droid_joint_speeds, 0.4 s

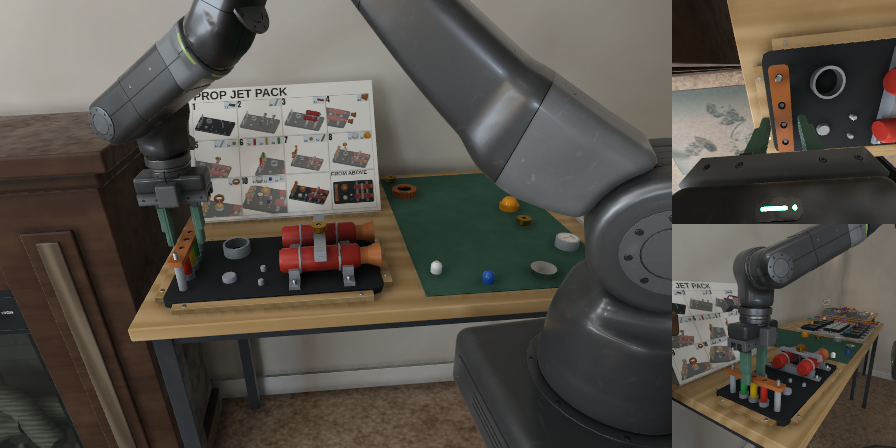R joints -57 59 59 0 62 61, 463 503 875, 1 0 -100, -7 -100 0, 39. Torso joints 470. Camera -235 312 1229, 89 -9 -45, -13 -99 -4

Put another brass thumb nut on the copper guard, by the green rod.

[0.02, -0.09, 0.06, 0.00, 0.03, -0.02, 0.64, 0.000]
